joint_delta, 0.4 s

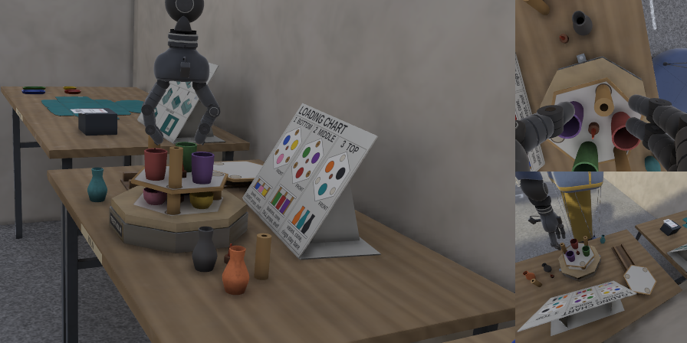R joints 111 53 -122 127 -70 1 -1, 593 -301 239, 0 0 -100, -95 31 0, 63, tips 0 -44 176, 15 42 178, -15 42 178. Torso joints 766. Base. Camera 151 -1544 507, 44 86 -25, 90 -44 7

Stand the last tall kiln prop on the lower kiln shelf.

R530552489454479528493501t500500500i500500500m500500500 B500500500
